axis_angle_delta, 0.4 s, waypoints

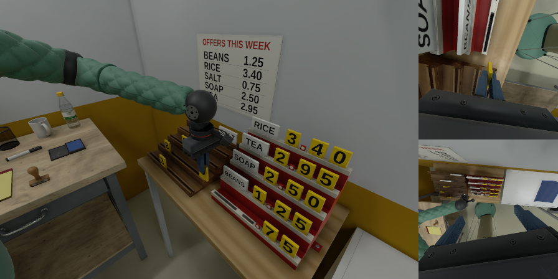R 654 -231 678, 0 0 -100, 0 -100 0, 110. L 582 7 80, 0 0 -100, -95 30 0, 7. Camera 199 -256 474, 72 45 -53, 51 -86 -3

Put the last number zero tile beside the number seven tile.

right position: 0.0 0.0 0.0
left position: -2.8 -14.1 -2.6; rotation: -0.90 -0.38 -0.20 0.3; gripper: 0.0
